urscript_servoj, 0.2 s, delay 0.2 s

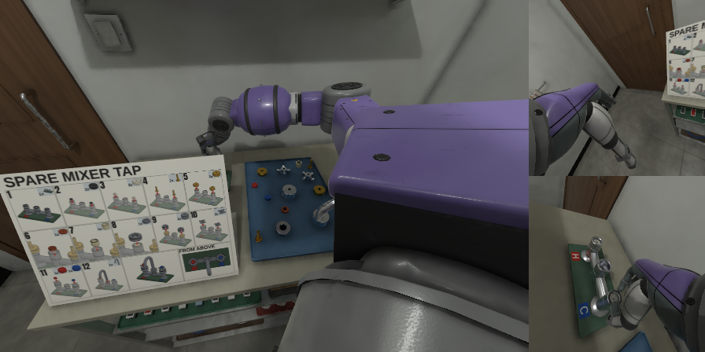R joints 100 75 -85 98 64 -58 41, 526 -409 86, -11 -1 -99, 98 -19 -10, 12, tips 18 28 107, 17 66 108, 6 43 73, -10 40 66. L joints 101 80 -39 131 84 -95 47, 401 291 319, 0 0 -100, -100 0 0, 96, tips 15 12 123, 21 -106 124, 4 -106 125, -13 -107 122. Torso joints 444. Base. Head -60 43. Camera 123 -72 485, 37 -64 -68, -86 -51 0
servoj([1.7497, 1.3037, -1.4830, 1.7021, 1.1112, -1.0124, 0.7130]) # right
rq_move(223) # right
set_thumb([0.018, 0.028, 0.107]) # right
set_index([0.017, 0.066, 0.108]) # right
set_middle([0.006, 0.043, 0.073]) # right
set_ring([-0.010, 0.040, 0.066]) # right
servoj([1.7563, 1.3887, -0.6819, 2.2802, 1.4699, -1.6668, 0.8214]) # left
rq_move(0) # left
set_thumb([0.015, 0.012, 0.123]) # left
set_index([0.021, -0.106, 0.124]) # left
set_middle([0.004, -0.106, 0.125]) # left
set_ring([-0.013, -0.107, 0.122]) # left
set_torso([0.444])
set_base([0.000, 0.000, 0.0000])
set_head([-1.0385, 0.7419])

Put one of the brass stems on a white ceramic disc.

servoj([1.7561, 1.4498, -1.4523, 1.7954, 1.1372, -1.0294, 0.7040]) # right
rq_move(230) # right
set_thumb([0.017, 0.030, 0.106]) # right
set_index([0.018, 0.064, 0.107]) # right
set_middle([0.006, 0.044, 0.074]) # right
set_ring([-0.010, 0.040, 0.064]) # right
servoj([1.7570, 1.3889, -0.6812, 2.2822, 1.4708, -1.6679, 0.8232]) # left
set_base([0.000, 0.000, -0.0003])
set_head([-1.0367, 0.7419])
